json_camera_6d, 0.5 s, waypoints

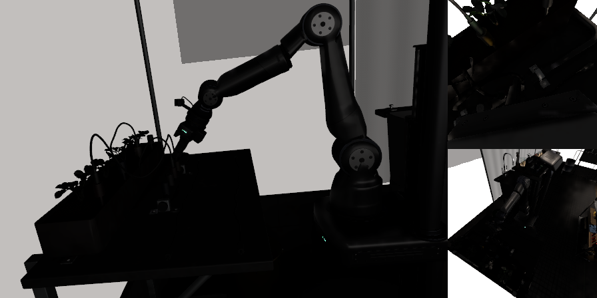R -146 14 985, -49 76 42, 32 -29 90, 11. Base. Camera 348, -11 -96 -27
{"arm": {"position": [-0.146, 0.014, 0.985], "rotation": [-0.809, -0.578, 0.106, 0.324, -0.289, 0.901], "gripper": 0.011}, "base": [0.000, 0.000, 0.000]}

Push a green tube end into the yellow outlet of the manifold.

{"arm": {"position": [-0.141, 0.036, 0.990], "rotation": [-0.832, -0.540, 0.124, 0.323, -0.292, 0.900], "gripper": 0.000}, "base": [0.000, 0.000, -0.001]}
